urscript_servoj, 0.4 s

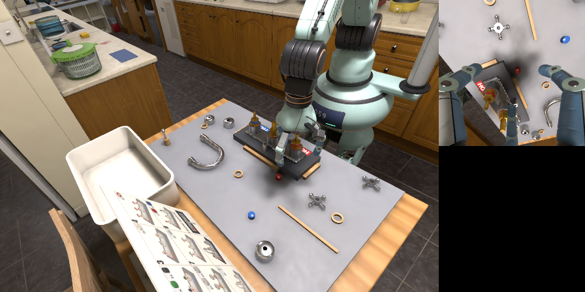R joints -14 25 104 -1 45 66, 478 121 1007, 3 1 -100, 63 -78 1, 104, tips 0 -63 147, 51 29 147, -50 29 147. Torso joints 314. Base. Camera 896 406 1472, -41 -63 -66, -77 62 -12
servoj([-0.2475, 0.4385, 1.8126, -0.0258, 0.7804, 1.1536])
rq_move(69)
set_thumb([0.000, -0.063, 0.147])
set_index([0.051, 0.029, 0.147])
set_middle([-0.050, 0.029, 0.147])
set_torso([0.314])
set_base([0.000, 0.000, 0.0000])

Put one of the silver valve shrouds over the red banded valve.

servoj([-0.2729, 0.6130, 1.5696, -0.0158, 0.8186, 0.9229])
rq_move(127)
set_thumb([0.000, -0.050, 0.147])
set_index([0.034, 0.019, 0.147])
set_middle([-0.034, 0.019, 0.147])
